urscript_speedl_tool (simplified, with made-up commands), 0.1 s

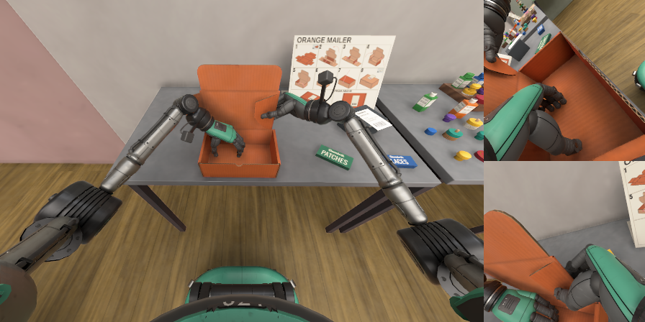R 73 320 455, -90 44 1, 0 -1 100, 4, tips 14 27 124, 22 45 124, 4 47 125, -13 48 121, -27 48 109. L -54 458 391, 1 100 1, -100 1 1, 69, tips 18 -4 125, 21 -88 125, 4 -88 125, -13 -88 122, -27 -90 109. Base. Head 0 43. Camera 1255, 0 79 61, 100 0 0

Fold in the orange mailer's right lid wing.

right: speedl(in_tool([0.000, 0.000, 0.000, 0.00, 0.00, 0.00]), a=5)
right: rq_move(255)
right: set_thumb([-0.011, -0.101, 0.011])
right: set_index([0.005, 0.041, 0.021])
right: set_middle([0.006, 0.029, 0.010])
right: set_ring([-0.003, 0.018, 0.011])
right: set_little([-0.005, 0.017, 0.003])
left: speedl(in_tool([0.000, 0.000, 0.000, 0.00, 0.00, 0.00]), a=5)
left: rq_move(73)
left: set_thumb([-0.011, -0.008, 0.005])
left: set_index([0.000, 0.000, 0.000])
left: set_middle([0.000, 0.000, 0.000])
left: set_ring([0.000, 0.000, 0.000])
left: set_little([0.000, 0.000, 0.000])
set_base([0.000, 0.000, 0.00])
set_head([0.00, 0.00])
